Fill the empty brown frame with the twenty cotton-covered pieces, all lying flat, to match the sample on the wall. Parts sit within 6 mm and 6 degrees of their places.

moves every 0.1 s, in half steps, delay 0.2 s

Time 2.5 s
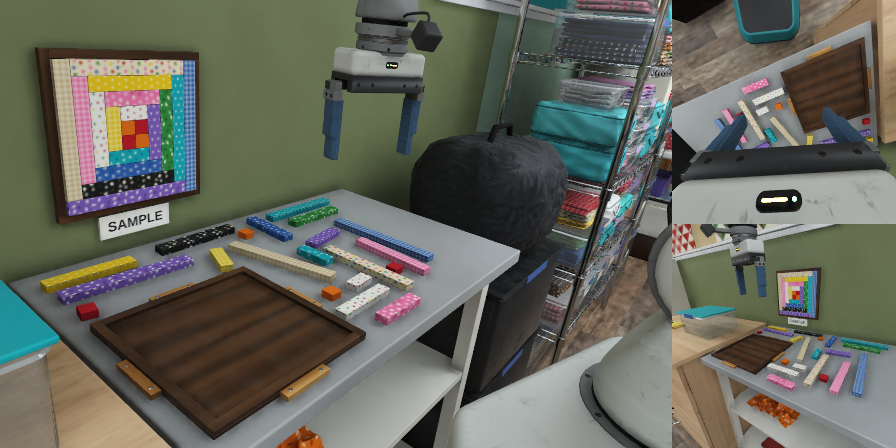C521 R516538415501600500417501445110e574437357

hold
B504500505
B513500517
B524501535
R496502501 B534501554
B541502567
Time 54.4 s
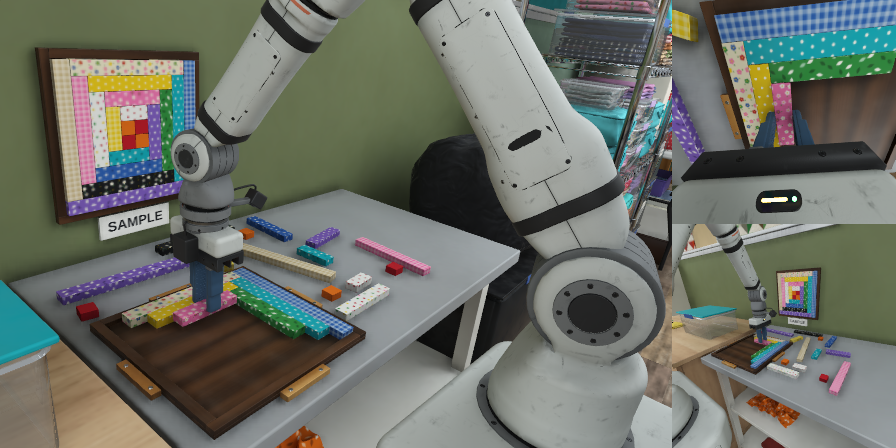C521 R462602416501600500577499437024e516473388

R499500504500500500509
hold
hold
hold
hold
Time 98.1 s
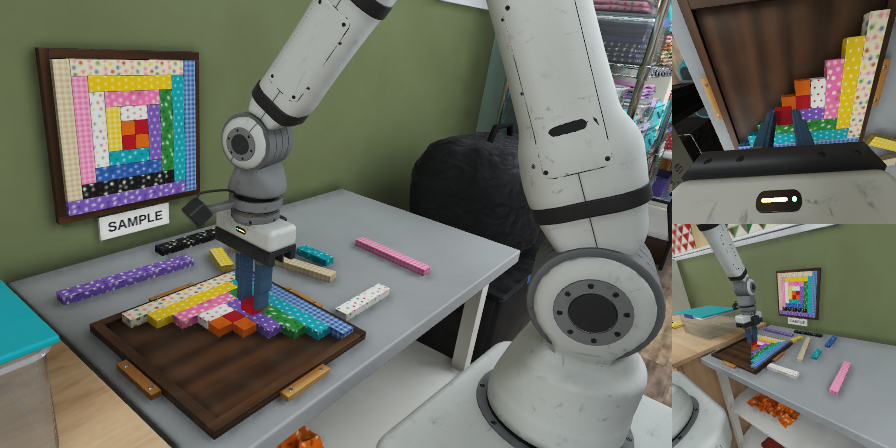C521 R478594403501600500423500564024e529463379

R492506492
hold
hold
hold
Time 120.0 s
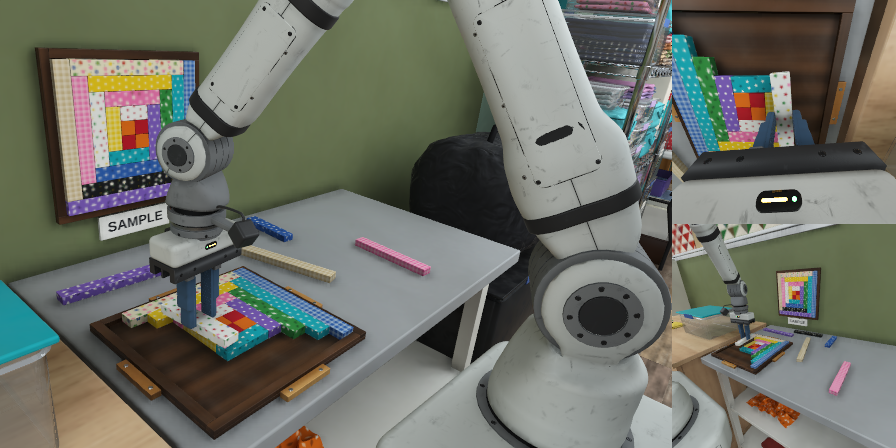C521 R462596394502600500440501420024e521467376

hold
hold
hold
R502512500
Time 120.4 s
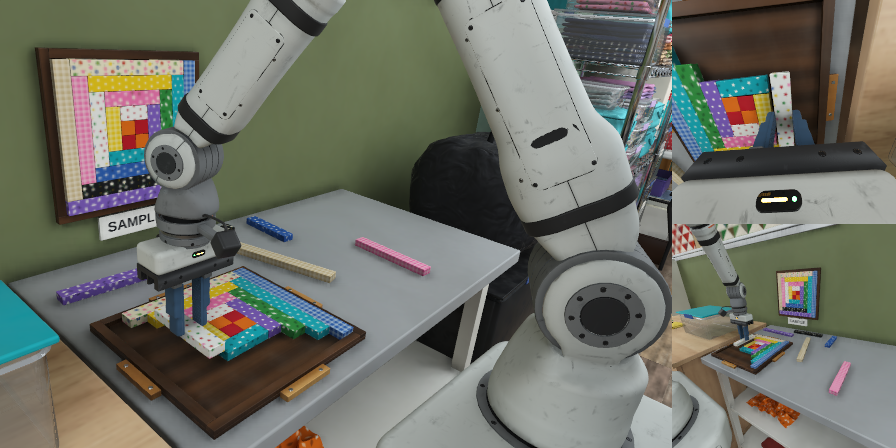C521 R461597394501600500436501423024e519468376

R504524499
R503526503
R501518506
R499510512
R499504514
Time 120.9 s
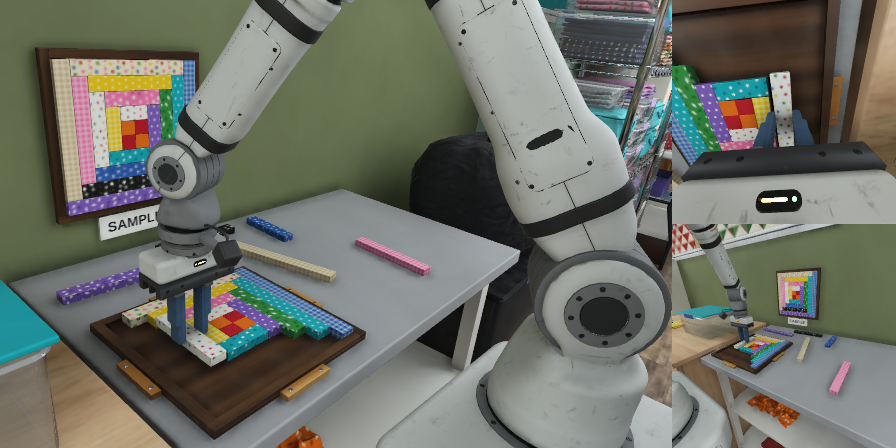C521 R462601394501600500436501423024e517470378

hold
hold
hold
R500500502502500500510
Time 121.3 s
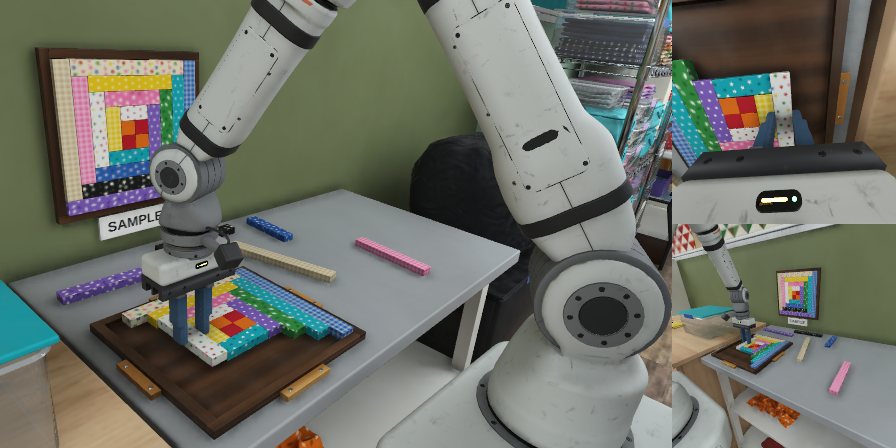C521 R461602396501600500436500423024e516470378

R500500502502500500509
hold
R500500502500500500500
hold
hold
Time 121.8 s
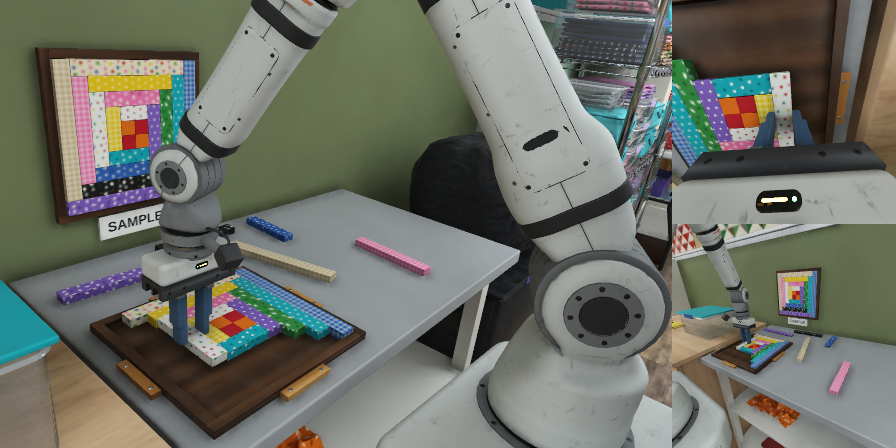C521 R461602396501600500437501423024e516470378

hold
hold
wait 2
R501486502500500500507
R502472509
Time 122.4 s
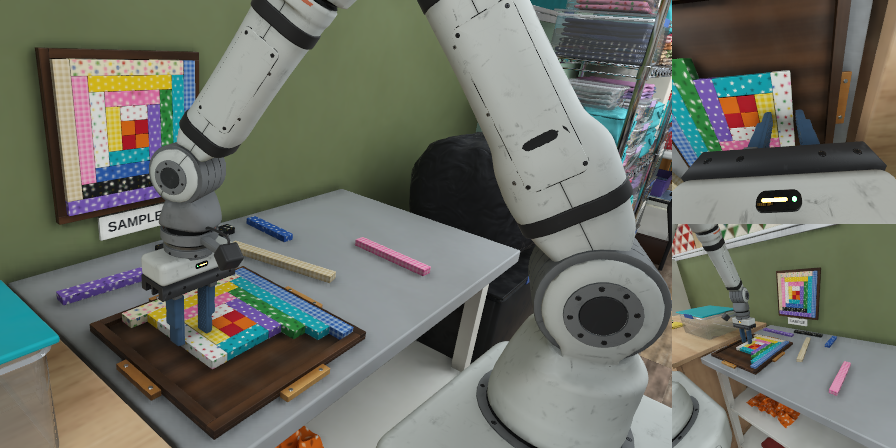C521 R461602396501600500437501423033e516470378

R505466532
R508470560
R511478593
R514484612500502500500
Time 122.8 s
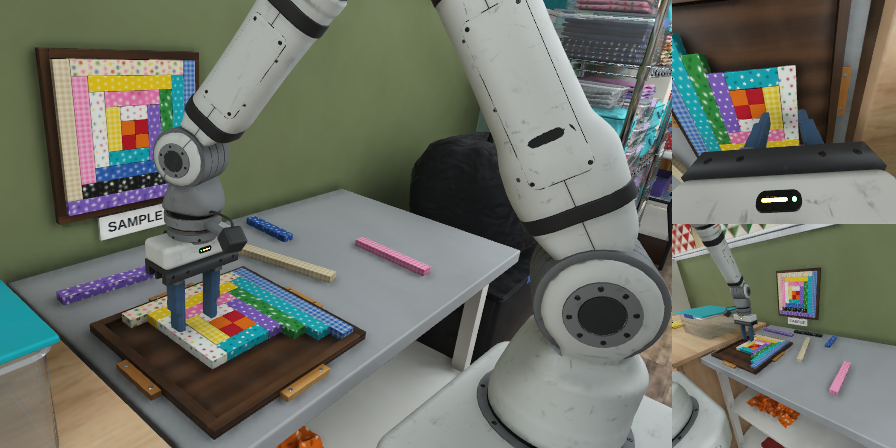C521 R462596402501600500437500423040e520468380

R515492625
R516498631
R517500634502502499500
R517500634
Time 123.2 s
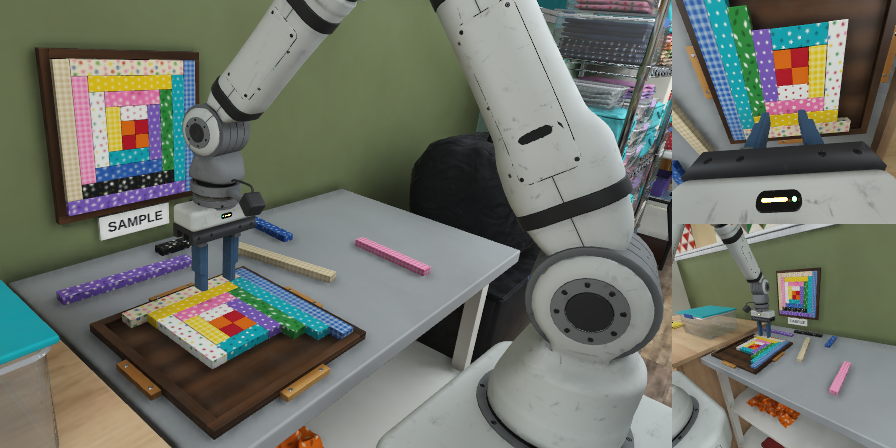C521 R465594426501600499436500423040e522470391

R516500631
R515500633
R515500633500502500500
R517500634
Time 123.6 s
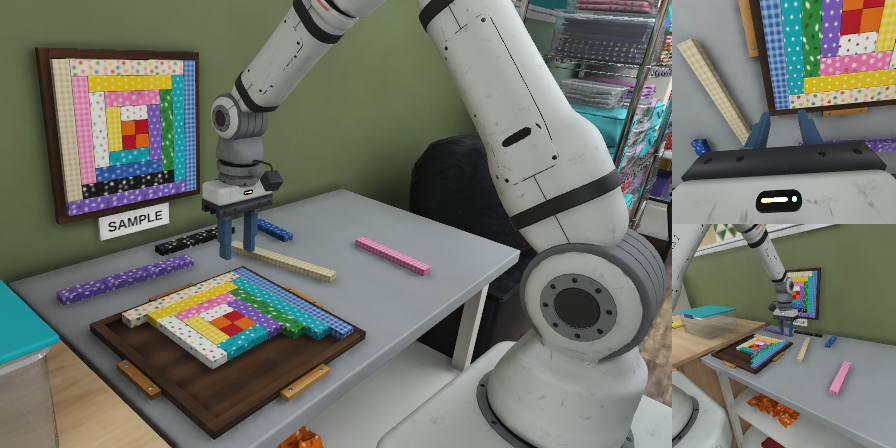C521 R469594456501600500435501424040e522476405

R518502632502502500500
R516508631
R515514625
R514522614
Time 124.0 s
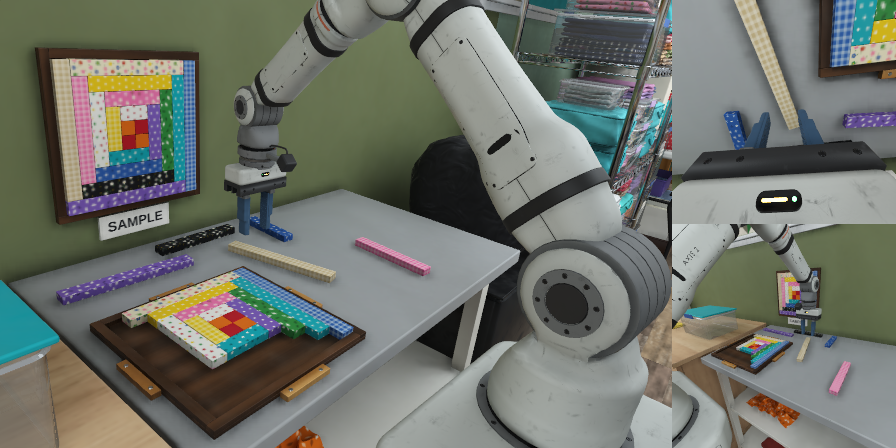C521 R472595483501600500434500425040e522486419

R513526594502502500500
R509526572
R505520547
R502514525
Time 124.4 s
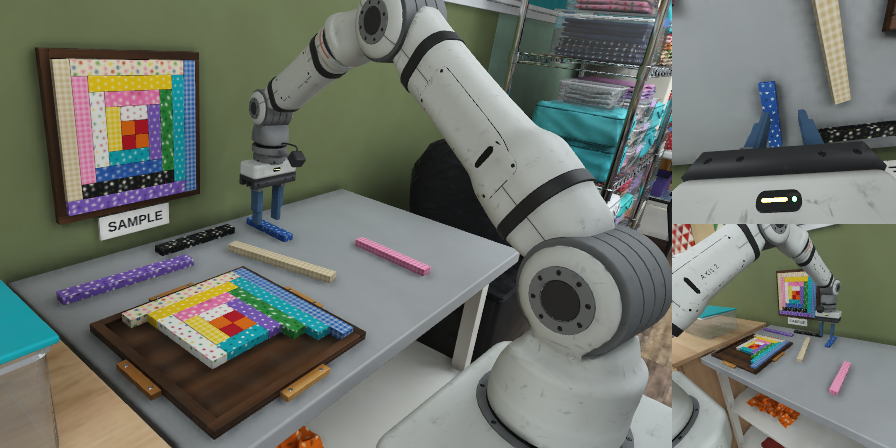C521 R474599499501600500434501425040e521499431

R502508511
hold
hold
hold
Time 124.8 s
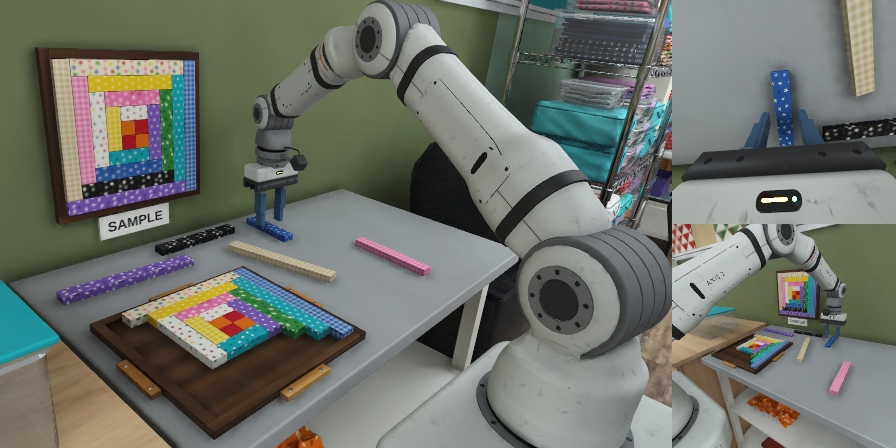C521 R475601503501600500434501425040e521502433

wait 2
R500508498
R500518498500500500480
R500516500
hold
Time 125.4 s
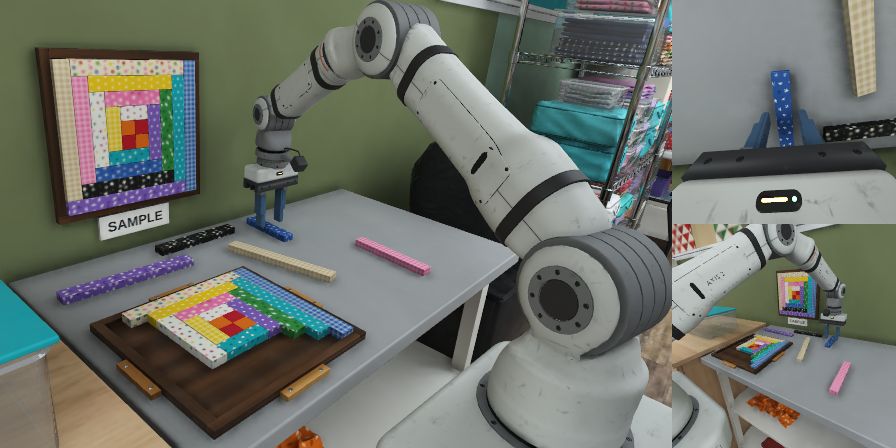C521 R475604503501600501434501425032e521503433

R500500500
hold
hold
R500500500500500500495
hold
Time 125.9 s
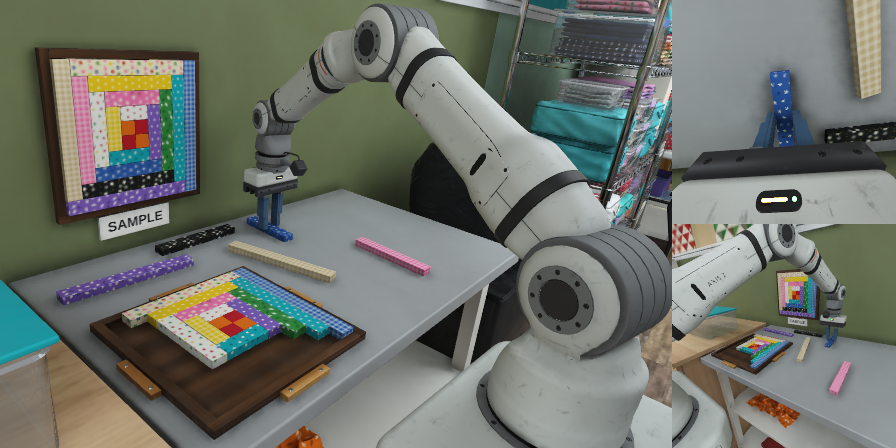C521 R475604503501600501434501425024e521503434

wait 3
R501486496500502500500
R500470490500506500500
R503460470500516500500
R505462444500528500500
R506470415498538500500
R507476395498542500500
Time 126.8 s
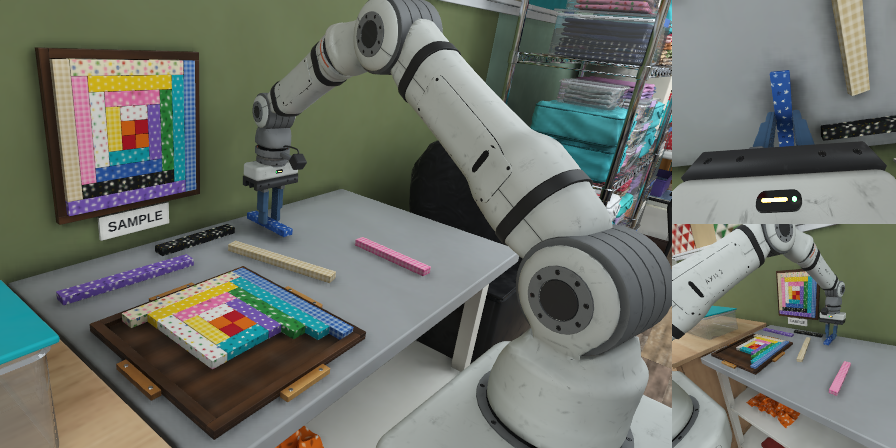C521 R475599499501600501428501430024e522496429

R510484383498544500500
R511488379500544500500
R511490377500544500500
R511492377500544500500
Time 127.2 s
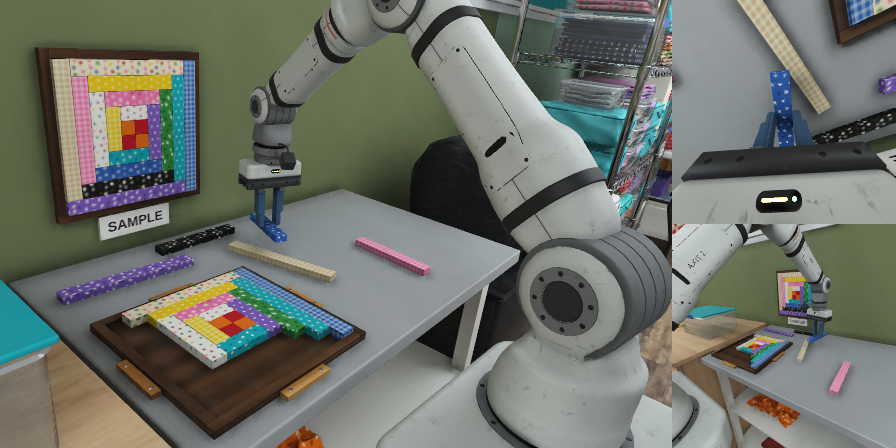C521 R476594478501600500411501454024e525482416

R511492377498544500500
R511492377498544500500
R509490377498546500500
R509490377498546501500
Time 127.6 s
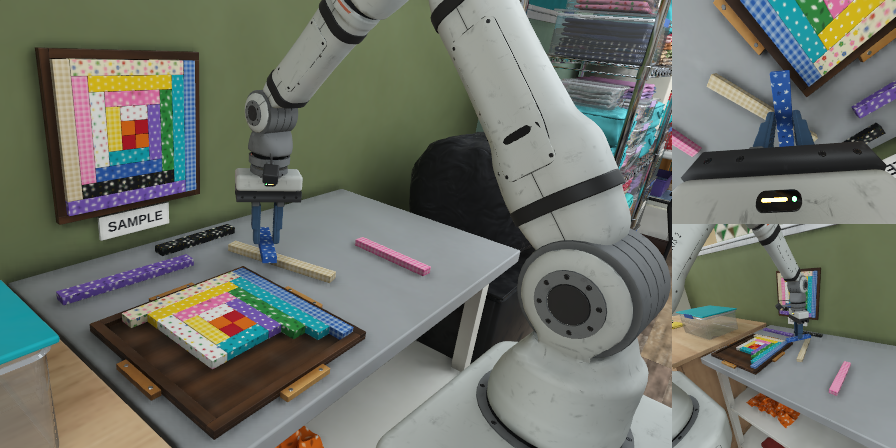C521 R479593453501600501401501484024e528471402

R509490377498544501500
R511492377500544500500
R509496377500544500500
R509500377498546500500
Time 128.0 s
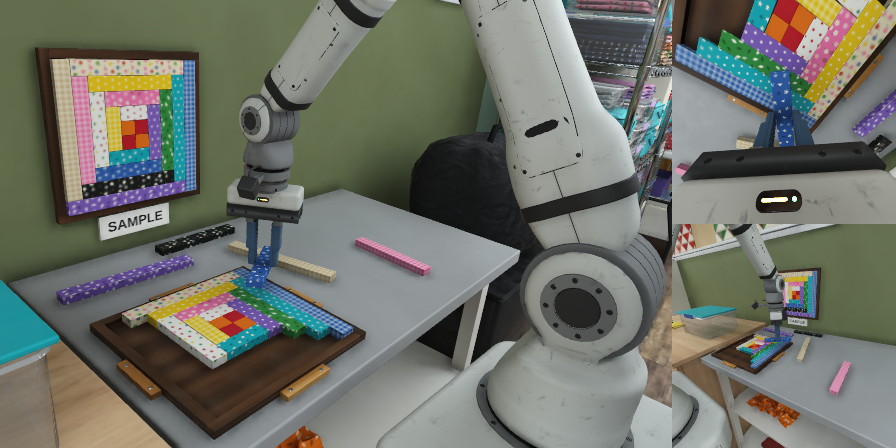C521 R481591428500600500401500515024e532464388

R510508383498546500500
R509514393498544500500
R506520413498538501500
R504524433498532501500
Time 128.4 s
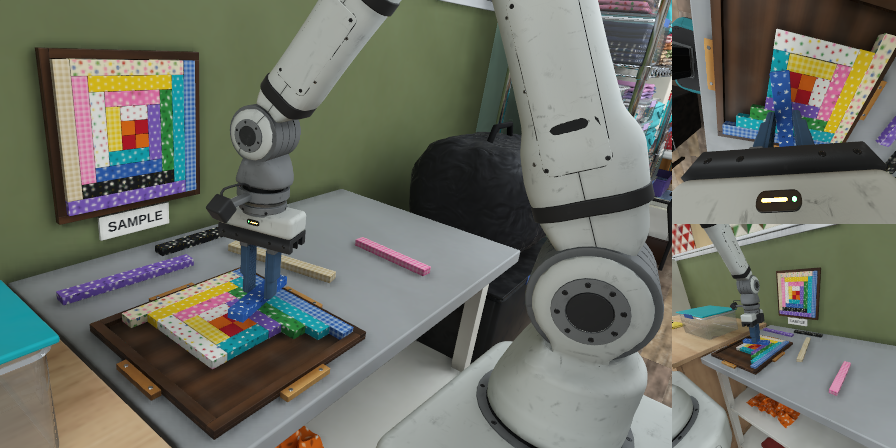C521 R483592404501600501411501545024e535461378

R502522457500524500500
R500516475500516500500
R500506490
hold
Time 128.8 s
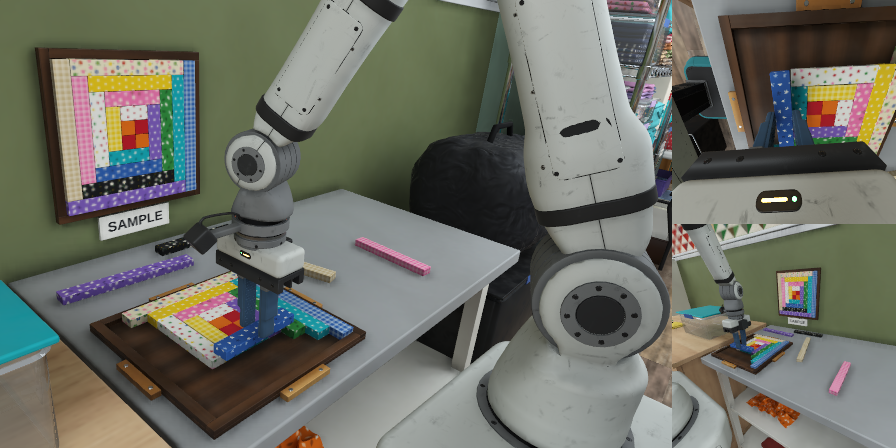C521 R483596392501600501422500562024e533461374

hold
R500500500
hold
R500506500
R500518500
